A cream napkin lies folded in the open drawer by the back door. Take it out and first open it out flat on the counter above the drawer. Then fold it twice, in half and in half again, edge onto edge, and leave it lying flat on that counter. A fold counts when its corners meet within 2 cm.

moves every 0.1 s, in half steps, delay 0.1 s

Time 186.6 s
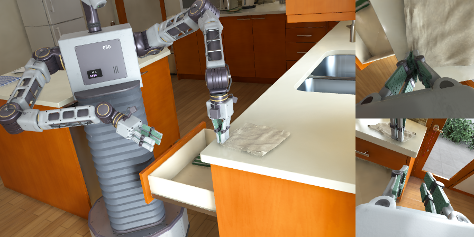C523 R456646558579544456451500413041e310617595 L522650554500600500583500444002e521548645

hold
hold
L500482500
L504466498
L510464492
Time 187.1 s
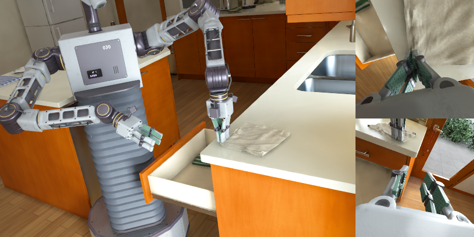C523 R456646558579544456451500413041e310617595 L523647553500600500583500444002e521547646

L514474488
L514492486
L512510490
L506520496
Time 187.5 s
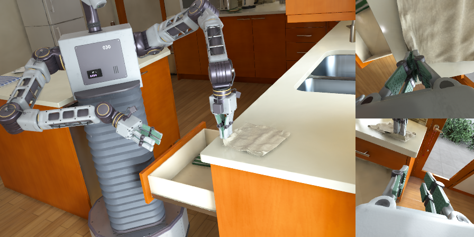C523 R456646558579544456451500413041e310617595 L526646551500600501583501444002e520548644

L502518500
L498510502
hold
hold
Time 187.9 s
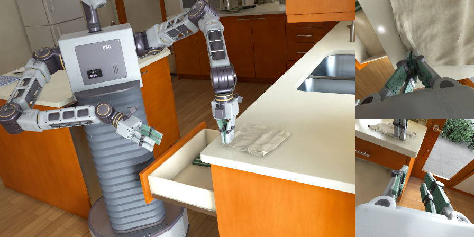C523 R456646558579544456451500413041e310617595 L527649550500600500583500444002e520550643

R524492498500500500494 L504480500
R552488495500498498486 L510466498
R578482495e576492483 L514460496
R588480495498498498493e588486483 L514462496
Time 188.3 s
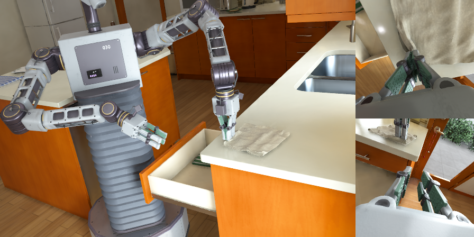C523 R466645557579543457452500412027e320617593 L529644549500600500583500444002e520549643

R594476493498496498500 L516464494
R594478493498496498491 L518466492
R594478493498496498500 L518468492
R594480493500498498497e598480504 L518472492
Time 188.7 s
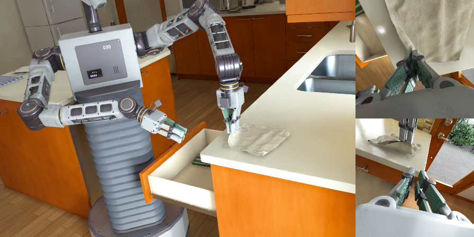C523 R488641555581542459455500411011e340614591 L533637547500600500583500444002e520548643

R582484491500498498500e590476507 L512482496
R572494489498498498500e582482513
R562502487e576484517
R560506487
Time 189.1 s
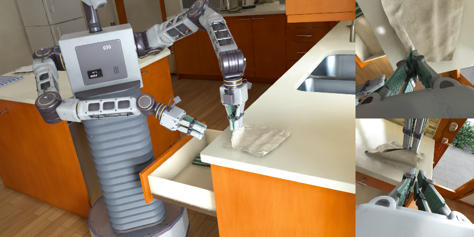C523 R504640552582541460456500410008e358610594 L535636546500600500583500444002e519549643

R558508487
R556512487
R552512487
R544510489
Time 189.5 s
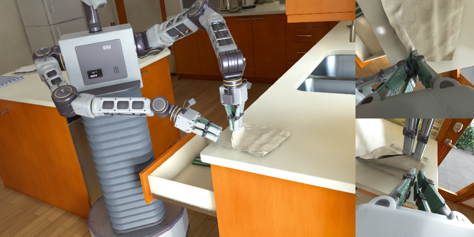C523 R518643549582541460456500410008e373607600 L535636546500600500583500444002e519548643

R524504494
hold
hold
hold
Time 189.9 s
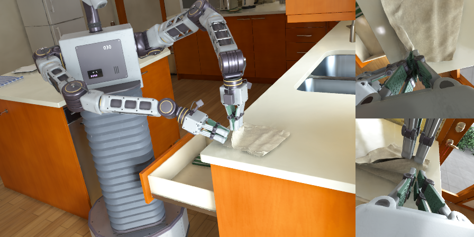C523 R521644548582541460456500410008e379605603 L535636546500600500583500444002e519548642

hold
hold
hold
R496496506 L498496504
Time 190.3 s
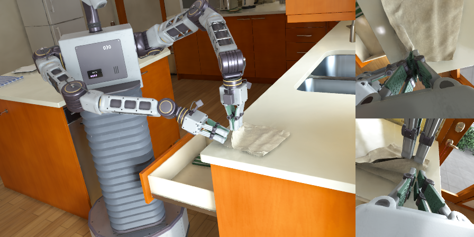C523 R521644548582541460456500410008e379605603 L535636546500600500583500444002e519548642

L498496504
hold
hold
hold
R508504504498496496500
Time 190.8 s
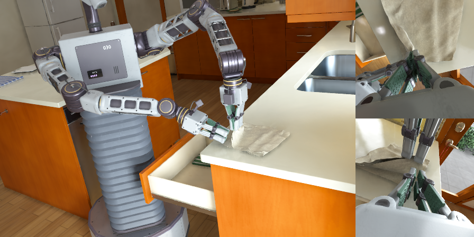C523 R521644548582541460456500410008e379605603 L535636546500600500583500444002e519548643

R520512504498494492500
R516514502498496494500
R502512504
R492508504
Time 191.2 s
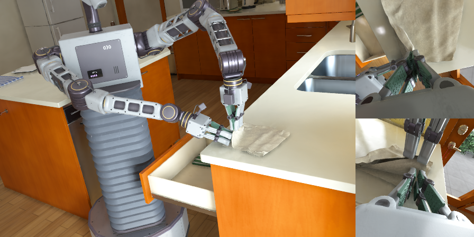C523 R525647547585537462459500409008e384605607 L535636546500600500583500444002e519548643

hold
R492508506500500502500
hold
L496498502
L490498508
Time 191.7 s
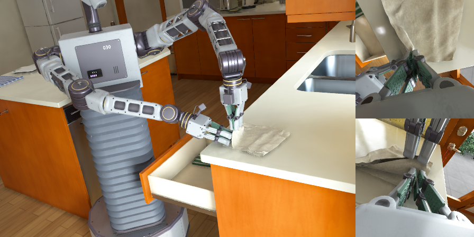C523 R525647547585536462459500409008e384606607 L535635546500600500583500444002e519549642

L482496512500500500512
L486496510
hold
hold
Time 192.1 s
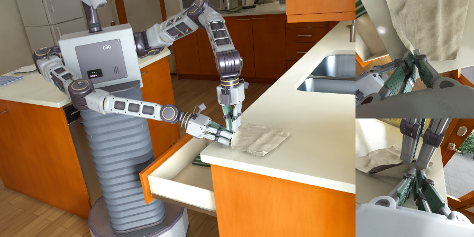C523 R525647547585536462459500409008e384606607 L533636548500600500583500444014e520547644

L500492500498502498500
L504474496492506494500
L512456490486510488500
L520464478482514482500
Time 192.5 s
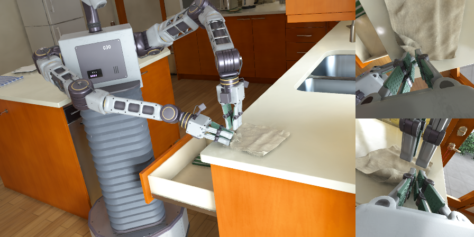C523 R525647547585536462459500409008e384606607 L534632547503600496581496442014e521545647

L525482464480516480497
L531496456480516478500
L533502455478516478500
L531508460478518478500
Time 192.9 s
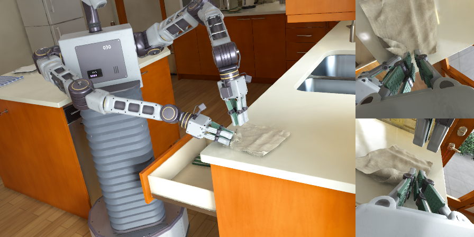C523 R525647547585536462459500409008e384606607 L540629539516597481572475435011e520544646

L527514464478516478500
L522518470476516478500
L516522476476518478503
L512526482478518478500
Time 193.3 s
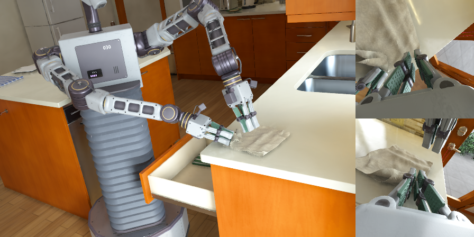C523 R525647547585536462459500409008e384606607 L546633531527589462558454433011e520544647

L510530484478516480496e506516498
L506528486480514482500e514526500
L506526488482512484500e514528500
L502514492488508490500e508522496
